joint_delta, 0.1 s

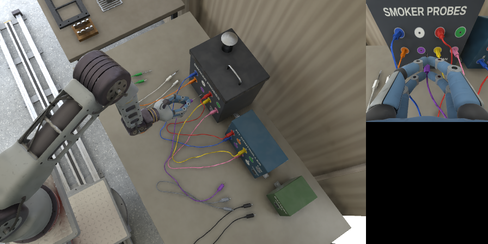R joints -21 72 112 17 -74 91, 760 167 125, 94 5 -34, 6 -100 1, 0, tips 19 -4 147, 18 7 148, -18 8 147, -18 -9 147. Torso joints 615. Base. Camera 538 -224 1175, 15 29 -95, 88 -47 0

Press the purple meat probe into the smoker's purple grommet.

R489500496510505500500t500511495i500483492m500484493r500516493 B500500500
